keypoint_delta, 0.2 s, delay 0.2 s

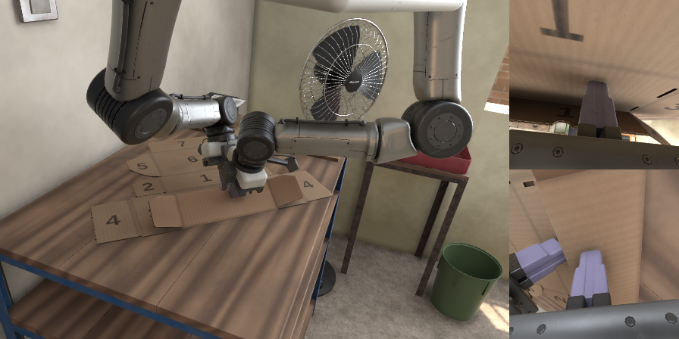R -2 446 724, -16 93 34, 40 38 -84, 0. L -27 466 785, 21 87 -44, 91 0 42, 0. Base. Camera 1329, 4 47 88, 100 -8 0

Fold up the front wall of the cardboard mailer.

R501504501500501499500501499 L501509496500498497501498497 B500500500
